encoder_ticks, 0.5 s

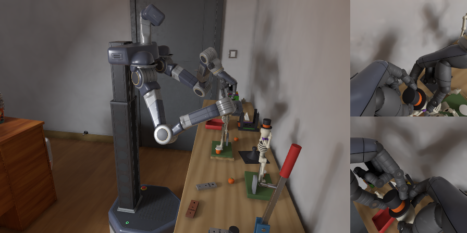R joints 38 40 -31 84 90 -89 14, 496 -113 264, -39 83 -41, 91 42 0, 30, tips 15 24 124, 23 69 125, 6 67 125, -10 43 56, -22 42 51. L joints -19 70 -38 82 14 -113 51, 493 -109 311, 0 -3 -100, -100 8 -1, 7, tips 4 -31 124, 26 -62 126, 7 -45 70, -10 -41 62, -21 -40 56. Torso joints 601. Base. Camera 434 -1328 648, -16 92 -35, 98 18 1
2486,2505,1693,2998,3072,1036,2210,30,15,24,124,23,69,125,6,67,125,-10,43,56,-22,42,51,1827,2843,1613,2985,2211,761,2624,7,4,-31,124,26,-62,126,7,-45,70,-10,-41,62,-21,-40,56,601,0,0,2048

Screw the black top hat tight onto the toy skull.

2486,2506,1693,2996,3073,1035,2209,15,18,58,111,21,48,118,5,52,118,-10,43,56,-22,42,51,1828,2842,1613,2984,2211,762,2623,7,-3,-31,124,32,-63,126,7,-45,69,-10,-41,62,-21,-40,56,601,0,0,2048
